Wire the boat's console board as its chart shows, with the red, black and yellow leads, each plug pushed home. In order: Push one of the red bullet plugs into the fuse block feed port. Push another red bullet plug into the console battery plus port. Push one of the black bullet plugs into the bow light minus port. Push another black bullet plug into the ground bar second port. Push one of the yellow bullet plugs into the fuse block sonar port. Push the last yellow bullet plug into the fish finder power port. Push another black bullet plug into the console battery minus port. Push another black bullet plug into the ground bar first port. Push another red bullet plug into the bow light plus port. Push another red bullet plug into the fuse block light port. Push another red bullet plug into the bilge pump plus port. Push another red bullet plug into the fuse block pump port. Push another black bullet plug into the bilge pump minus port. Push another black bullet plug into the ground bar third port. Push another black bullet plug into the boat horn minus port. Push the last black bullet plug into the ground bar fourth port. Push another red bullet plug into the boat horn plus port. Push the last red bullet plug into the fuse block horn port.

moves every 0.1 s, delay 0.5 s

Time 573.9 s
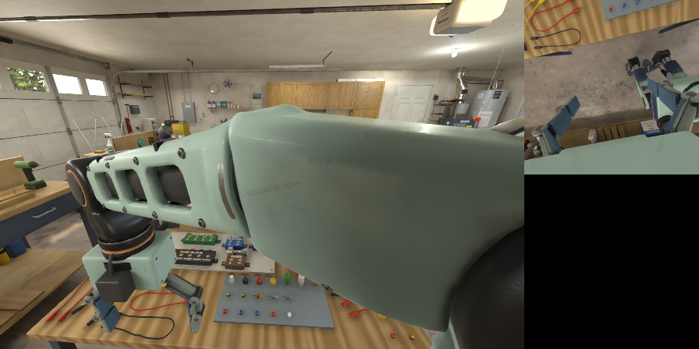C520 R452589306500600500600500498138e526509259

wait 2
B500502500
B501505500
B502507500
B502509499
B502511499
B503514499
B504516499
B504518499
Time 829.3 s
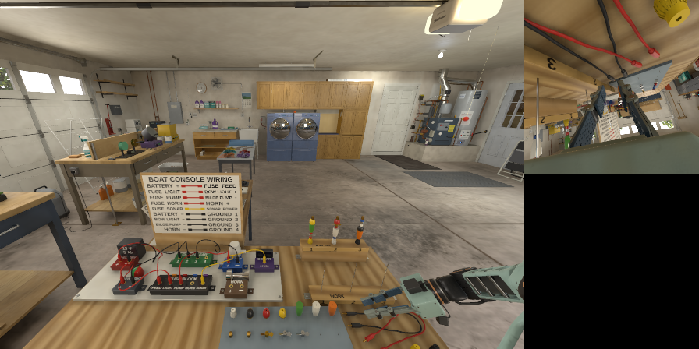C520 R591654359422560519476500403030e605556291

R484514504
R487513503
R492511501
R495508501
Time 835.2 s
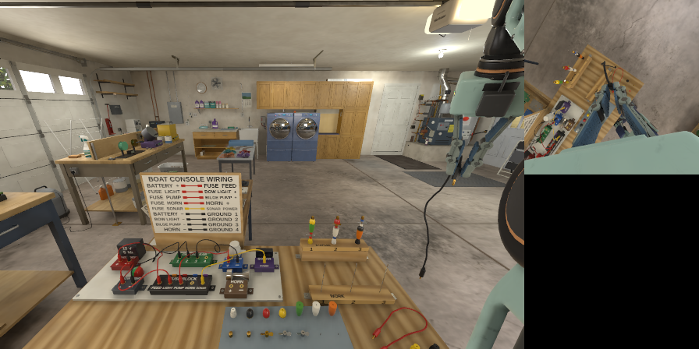C520 R607526346522594526575500434011e551511269

hold
hold
hold
hold
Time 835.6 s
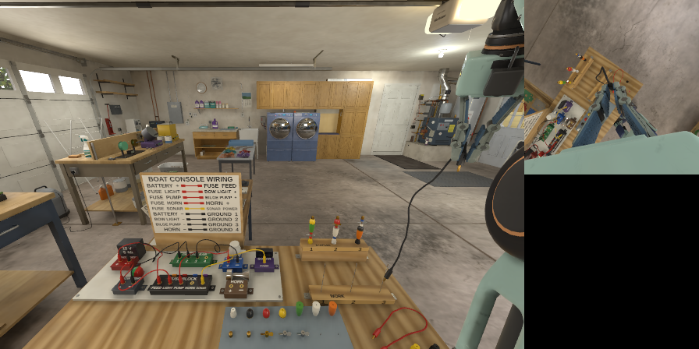C520 R607519346523594526576500435011e555513274

hold
hold
hold
hold
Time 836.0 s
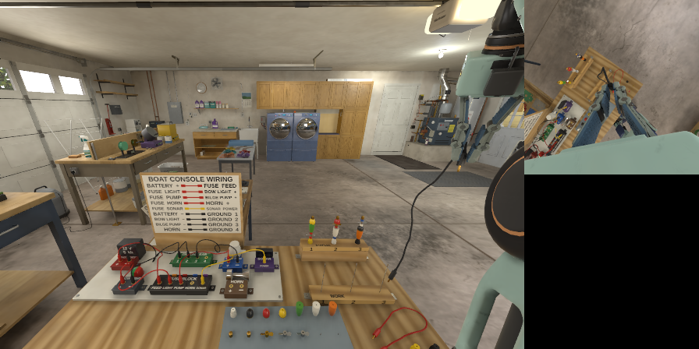C520 R607520346523594526576500434011e555513274

hold
hold
hold
hold
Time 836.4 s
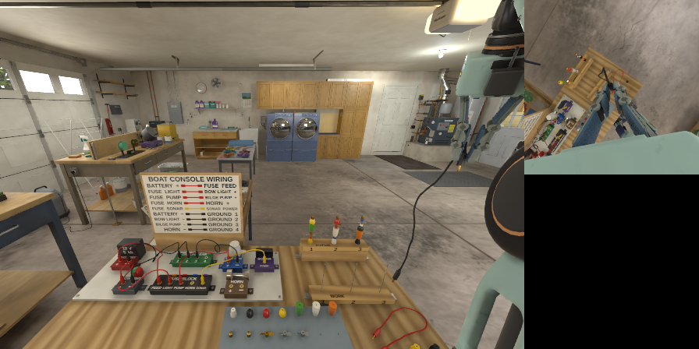C520 R607520346523594526576500434011e555513274

hold
hold
hold
hold
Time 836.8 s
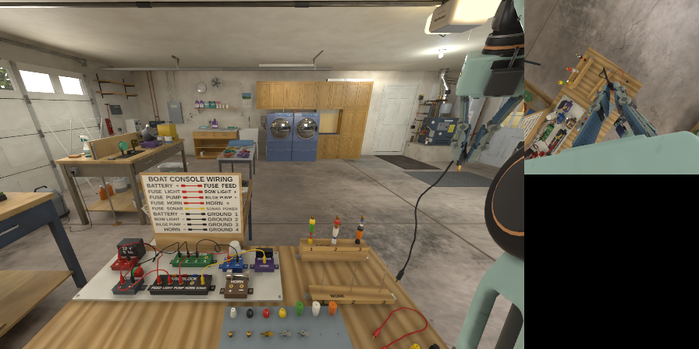C520 R607520346523594526576500434011e555513274

hold
hold
hold
hold
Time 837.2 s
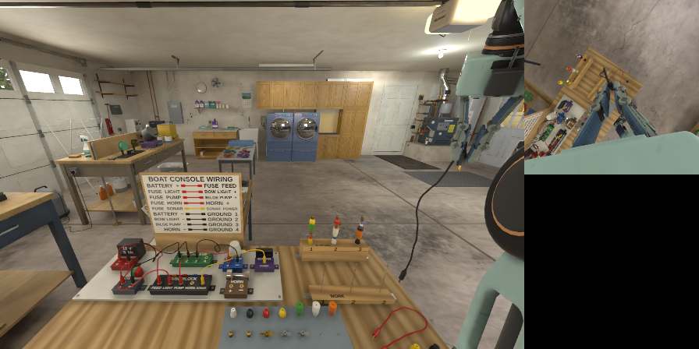C520 R607520346523594526576500434011e555513274

hold
hold
hold
hold
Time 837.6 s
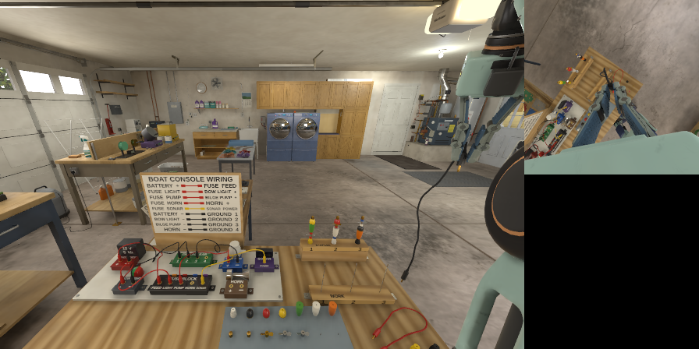C520 R607520346523594526576500434011e555513274

hold
hold
hold
hold
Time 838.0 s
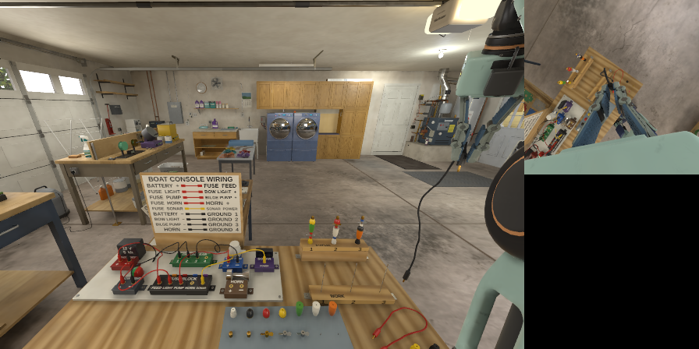C520 R607520346523594526576500434011e555513274

hold
hold
hold
hold
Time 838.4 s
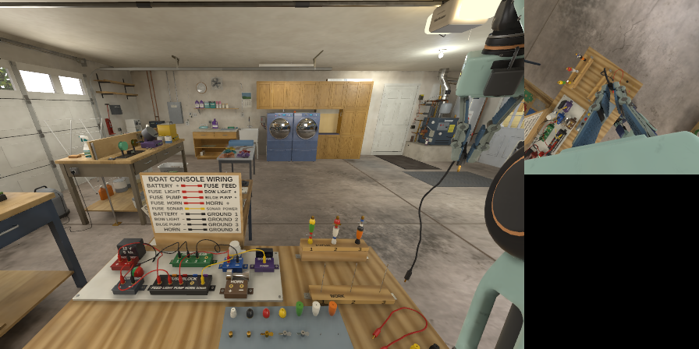C520 R607520346523594526576500434011e555513274

hold
hold
hold
hold
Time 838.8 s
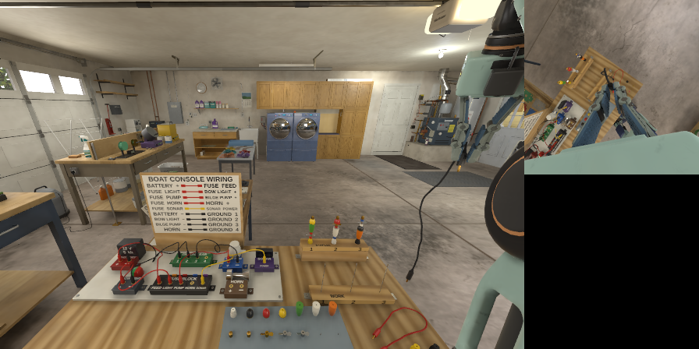C520 R607520346523594526576500434011e555513274

hold
hold
hold
hold
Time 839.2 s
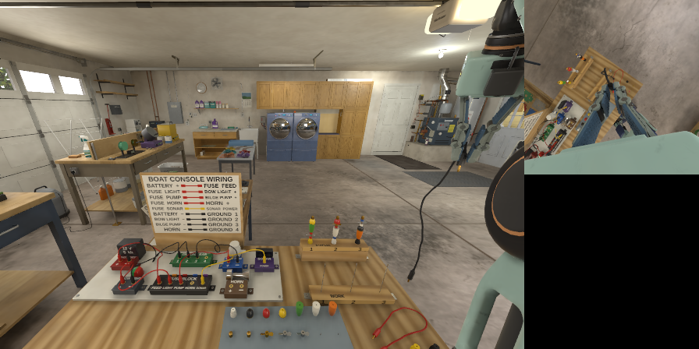C520 R607520346523594526576500434011e555513274

hold
hold
hold
hold
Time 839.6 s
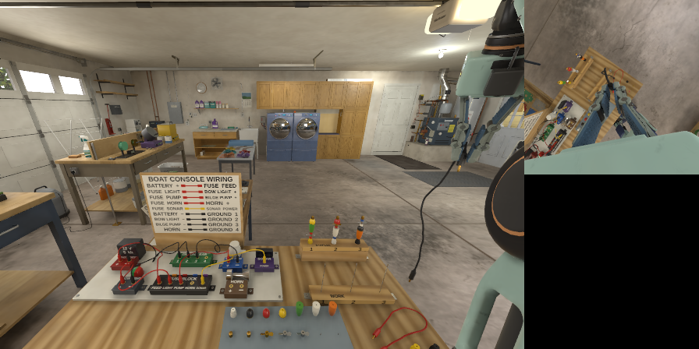C520 R607520346523594526576500434011e555513274

hold
hold
hold
hold
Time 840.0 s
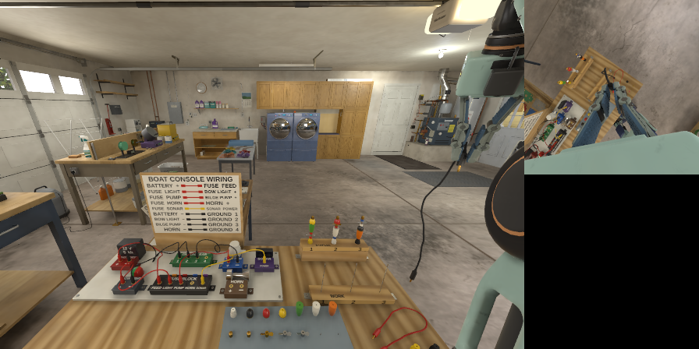C520 R607520346523594526576500434011e555513274

hold
hold
hold
hold
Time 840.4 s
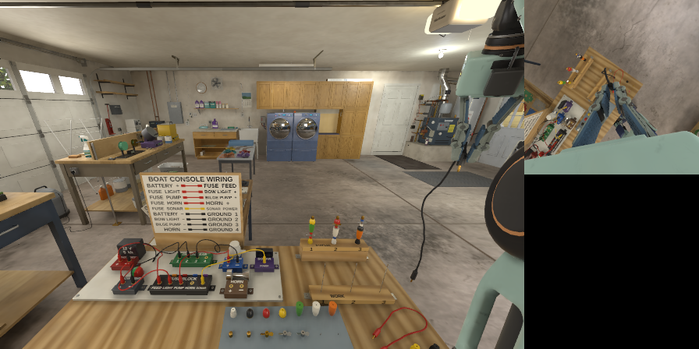C520 R607520346523594526576500434011e555513274

R498500500
R495500501
R491500503500499500500
R488500504500498500500
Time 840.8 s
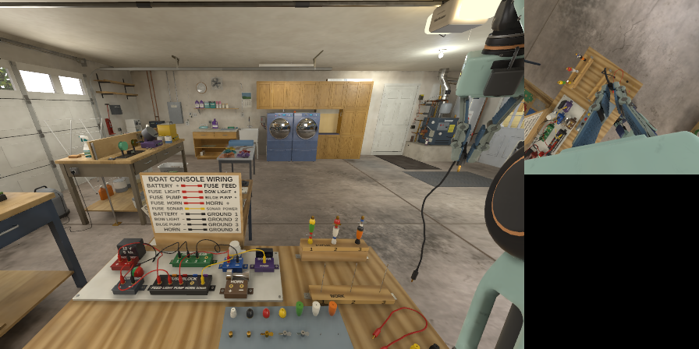C520 R607520346523594526576500434011e555513274

R485499505
R481499506500498500500
R477500507500497500500
R474500508500497501500
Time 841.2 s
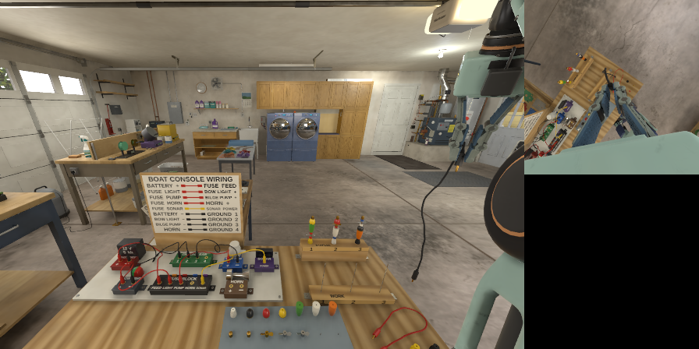C520 R606520347523594526576500435011e554513274

R470500508500497501500
R467500509500497500500
R462500510500496500500
R458500510501496500500
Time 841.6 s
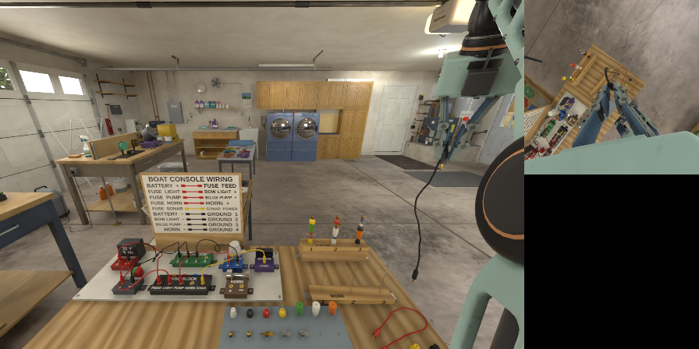C520 R599520349522594527578500437011e551512273

R455500510501496501500
R451499510500495501500
R450500509500494500500
R450500508500494500500
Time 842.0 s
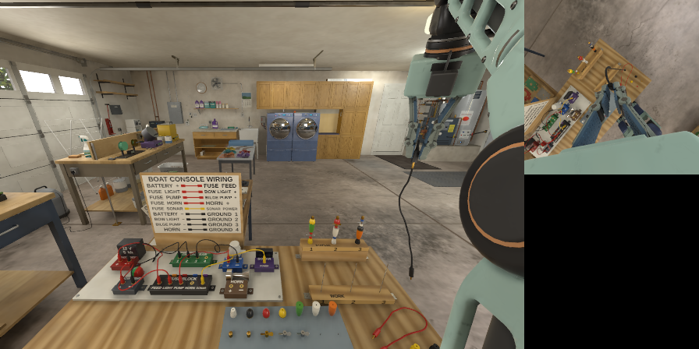C520 R585520353521594527580500441011e547511272

R449499506500495501500
R449500506500495501500
R449502504500494501500
R449503502500494500500
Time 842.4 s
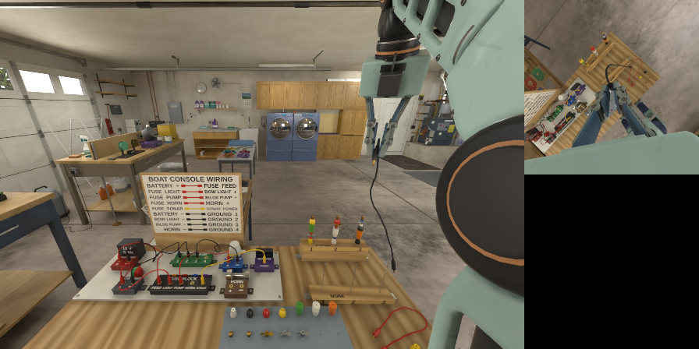C520 R564519358519594529584500446011e541510270

R451505500500495500500e496500504
R450507499500495501500
R450507497500495501500
R449507496500494501500
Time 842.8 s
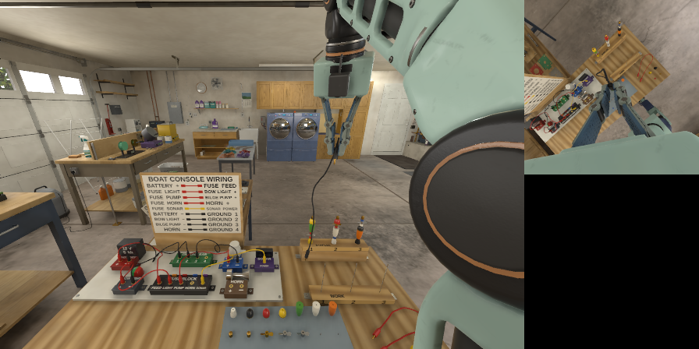C520 R542520360516594530588500453011e538510271

R451507494500494501500
R451507492500494501500
R450507490501495500500
R452507489501495500500
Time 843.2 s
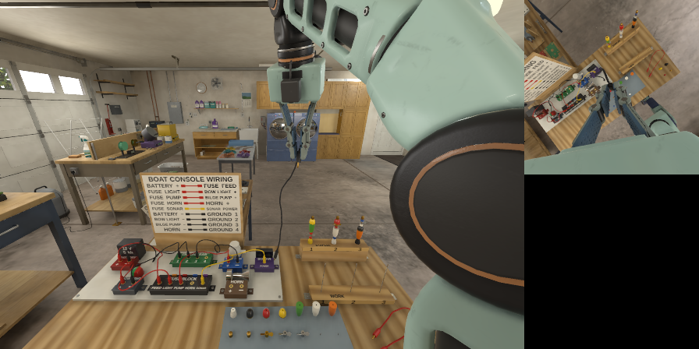C520 R519522360514594531592500460011e535510273

R452507486500494501500
R453507484500494501500
R455507482500495501500
R454508480500495501500
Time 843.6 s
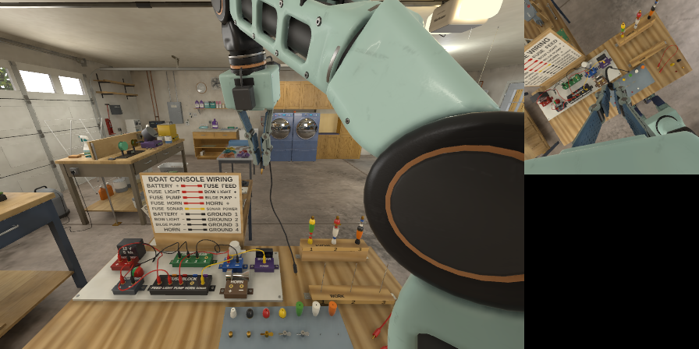C520 R498525357511594532595500468011e531511276

R455508479500494500500
R457508479500494500500e483506512
R458509479499495501500e481507511
R459510479499495501500e478507507
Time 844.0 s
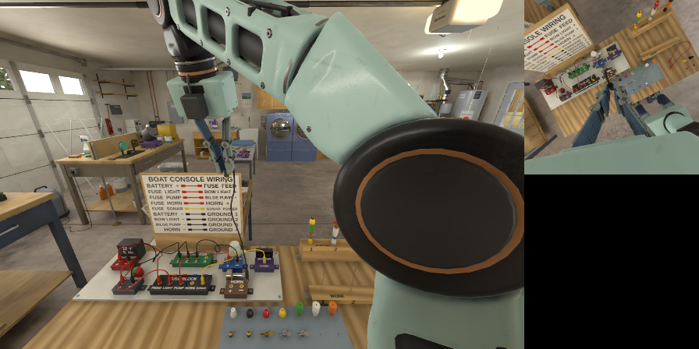C520 R477529351508594534597500476011e526512279

R458511478500495500500e477507505
R460513478501496500500e478507504
R464514480500496501500e480507502
R467514482500496501500e481507501
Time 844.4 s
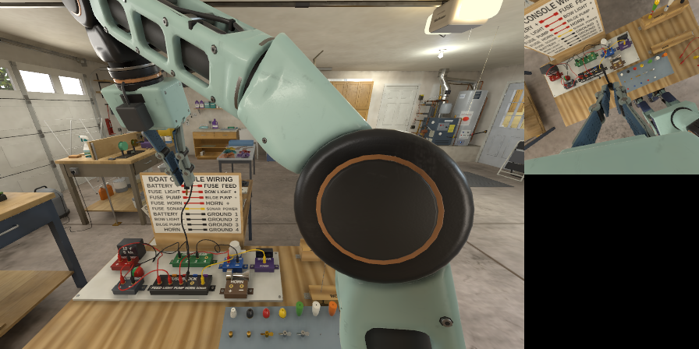C520 R457532342506594534599500484011e519514283

R470514483500496501500e483505501
R473514485500497500500e485505500
R477513488500497500500
R479514489
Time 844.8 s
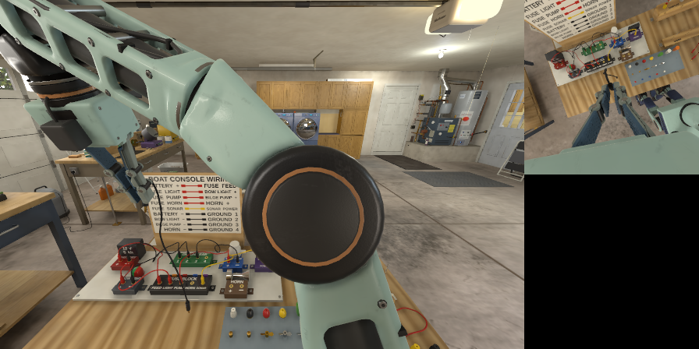C520 R439538332504594535600499490011e509518285

R482514491499498501500
R485512494
R488510496500499500500
R490509496500499500500
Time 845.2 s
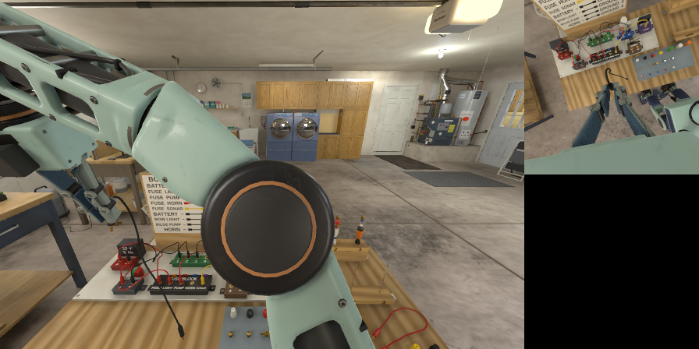C520 R426544326502594535600500495011e501521286

R493506497
R496503499
R498502500
hold
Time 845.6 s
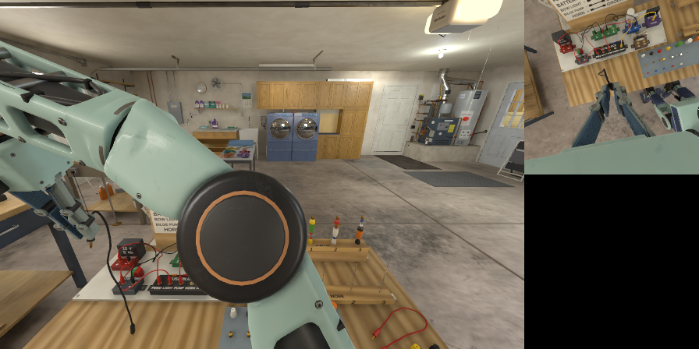C520 R419550322501594534600500497011e496523286

hold
hold
hold
hold
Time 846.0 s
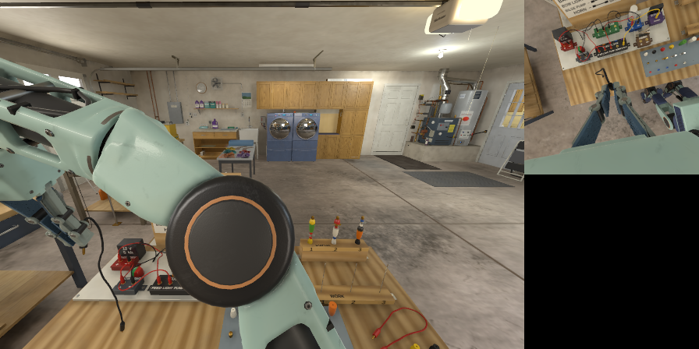C520 R416552321501594534600500498011e494524286

hold
hold
hold
hold
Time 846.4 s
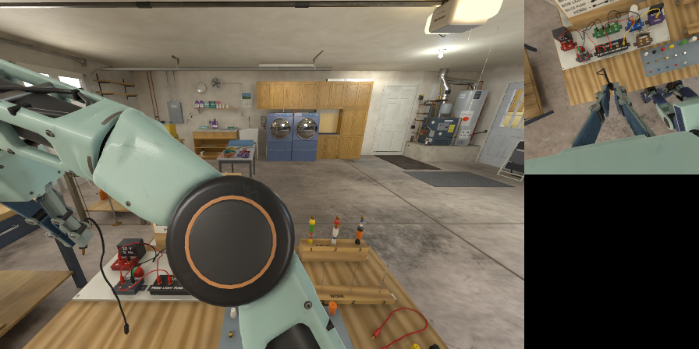C520 R416552321501594534600500498011e494524286

hold
hold
hold
hold
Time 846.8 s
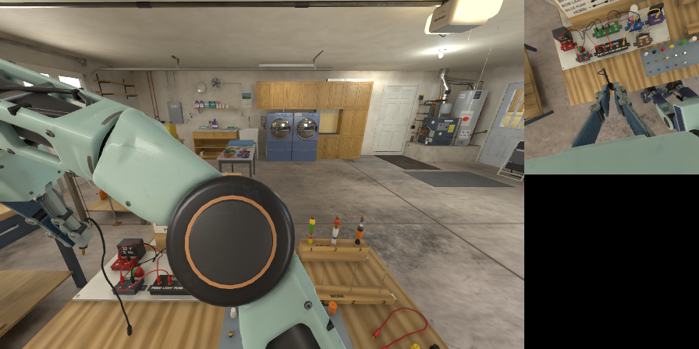C520 R416552321501594534600500498011e494524286

hold
hold
hold
hold
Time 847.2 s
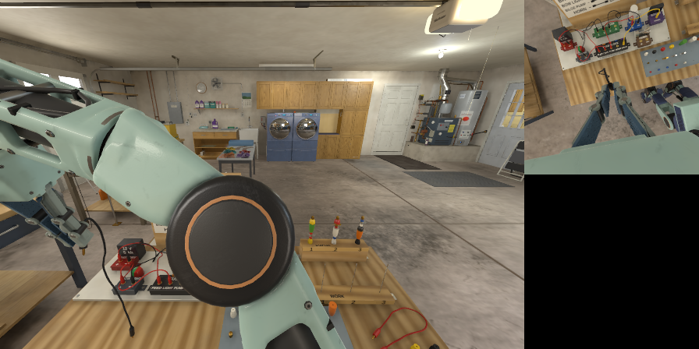C520 R416552321501594534600500498011e494524286

hold
hold
hold
hold
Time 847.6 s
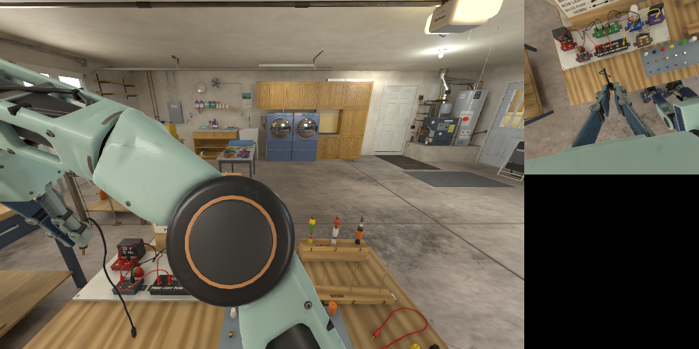C520 R416552321501594534600500498011e494524286

hold
hold
hold
hold
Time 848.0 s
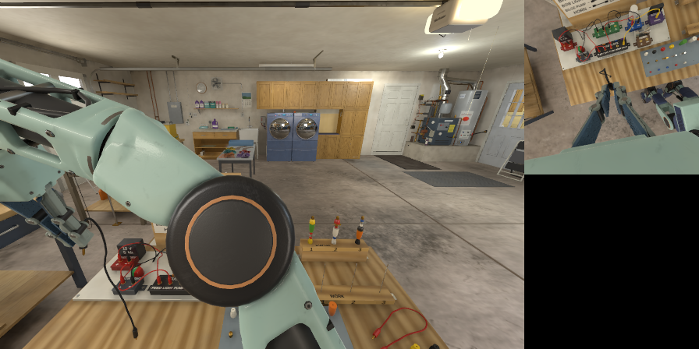C520 R416552321501594534600500498011e494524286

hold
hold
hold
hold
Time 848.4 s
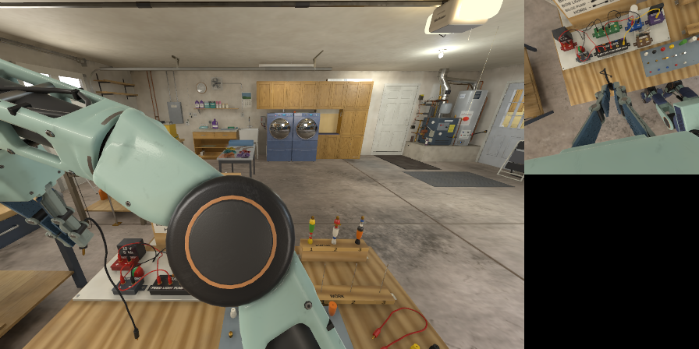C520 R416552321501594534600500498011e494524286

hold
hold
hold
hold
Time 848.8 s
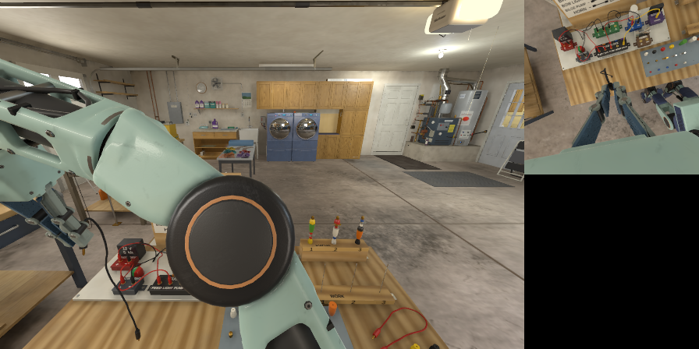C520 R416552321501594534600500498011e494524286

hold
hold
hold
hold
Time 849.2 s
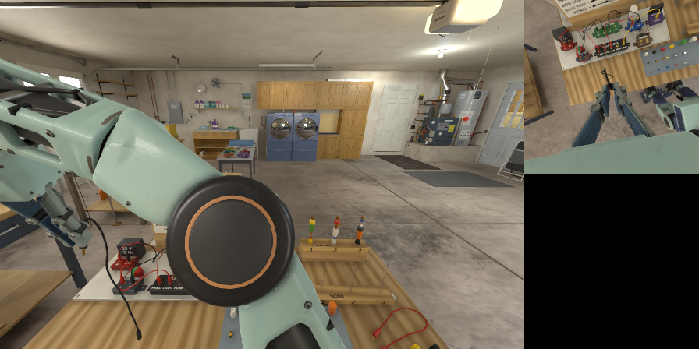C520 R416552321501594534600500498011e494524286

hold
hold
hold
hold
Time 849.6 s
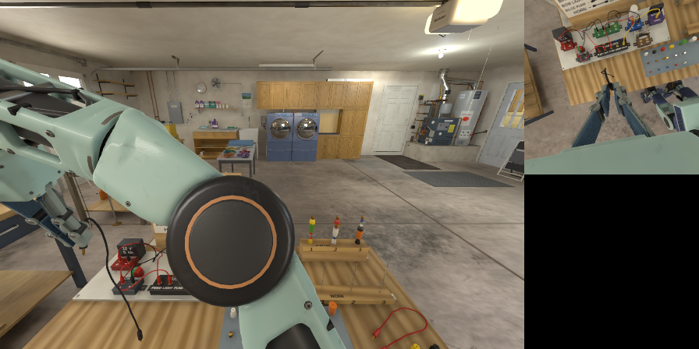C520 R416552321501594534600500498011e494524286

hold
hold
hold
hold
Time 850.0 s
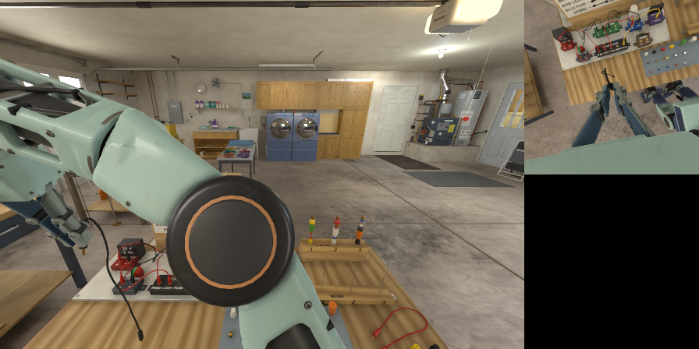C520 R416552321501594534600500498011e494524286

hold
hold
hold
hold
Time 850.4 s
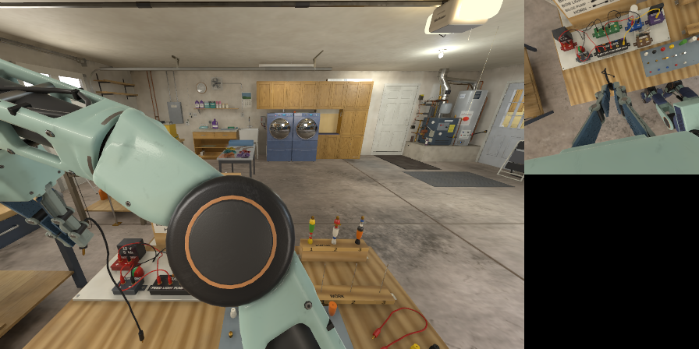C520 R416552321501594534600500498011e494524286

R500504500
R500510500
R501519500
R502527500
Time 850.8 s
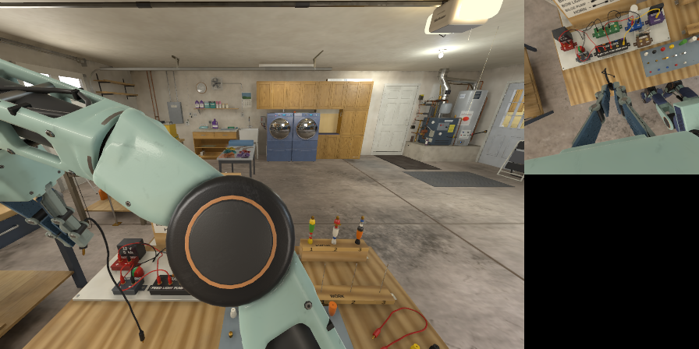C520 R416552321501594534600500498011e494524286

R507533503
R511534506e522493505
R518532510
R522528513
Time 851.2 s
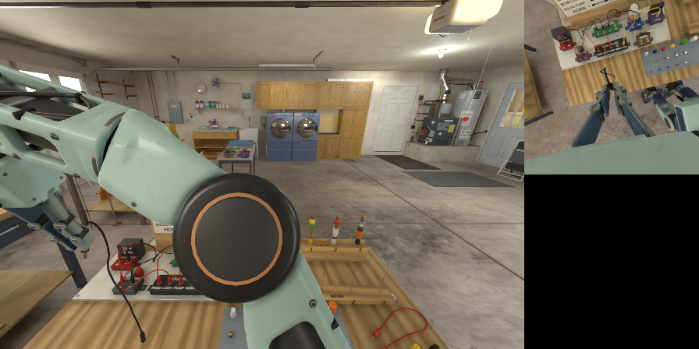C520 R416556321501594534600500498011e495524286

R525526513
R527525514
R527525516
R527526518
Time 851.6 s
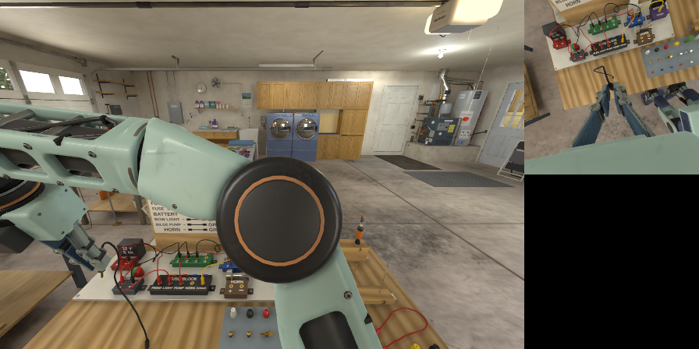C520 R419570323501594535600500498011e503521288

R526526520502500500500
R526528523503500500500e514496495
R526529527504500500500e512498498
R526530531505500500500e509499499
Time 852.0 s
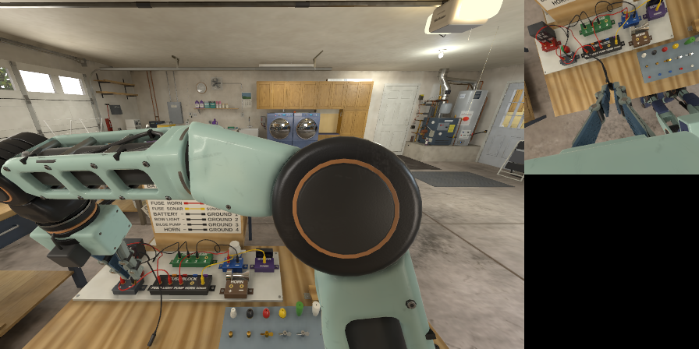C520 R431582330500594535600500498011e515516286

R526529531506500500500e507499499
R526529531507500500500e506500502
R526529530506500500500
R528530531506500500500
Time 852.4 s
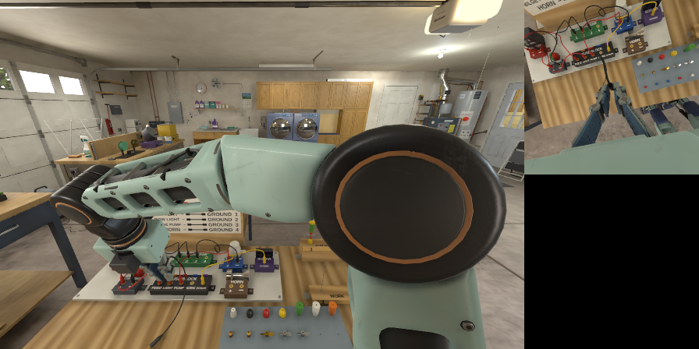C520 R442594339500593538600500498011e522514282

R528529531506500500500
R528528529506500500500
R528528529506500500500
R528529529505500500500
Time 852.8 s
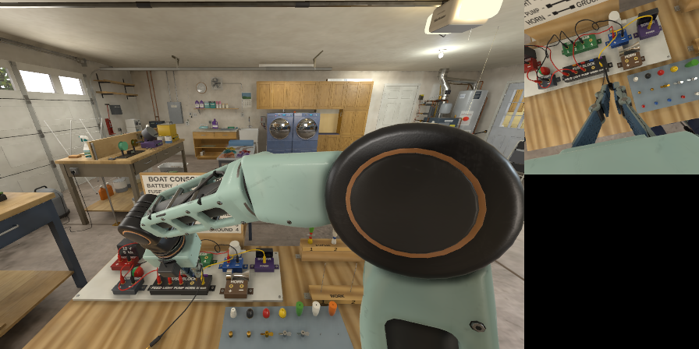C520 R454607353501589546600500498011e526513283

R525528525505500500500
R522528520504500500500
R518526513503500500500
R514525508
